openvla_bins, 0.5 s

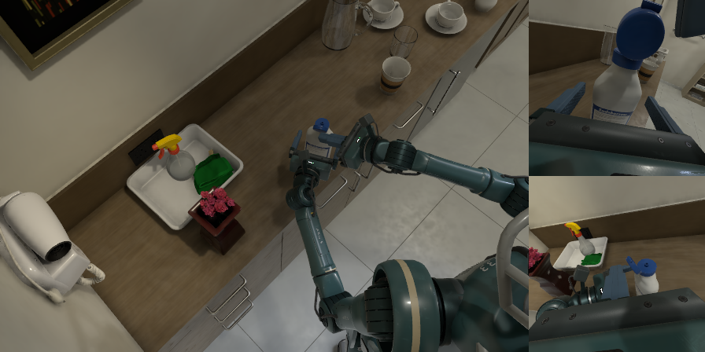R 156 -99 1136, -76 -25 60, 53 -77 35, 0. L 158 -104 1260, 30 -77 56, 95 26 -16, 106. Camera 1234, -2 -43 -90

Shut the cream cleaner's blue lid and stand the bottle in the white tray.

121 128 136 128 128 128 0 131 120 134 128 127 126 168
